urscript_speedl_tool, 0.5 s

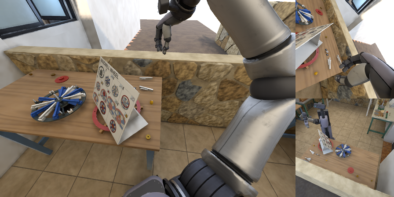R 52 132 380, 0 100 0, -43 0 90, 18, tips 13 24 104, 20 54 105, 6 54 105, -8 34 55. Base. Head -26 46. Camera 538, 0 71 70, 100 0 0

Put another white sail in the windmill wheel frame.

speedl(in_tool([-0.008, 0.003, 0.003, 0.00, 0.00, 0.00]), a=5)
rq_move(199)
set_thumb([0.000, 0.000, 0.000])
set_index([0.000, 0.000, 0.000])
set_middle([0.000, 0.000, 0.000])
set_ring([0.000, 0.000, 0.000])
set_base([0.017, -0.168, -0.079])
set_head([0.00, 0.00])
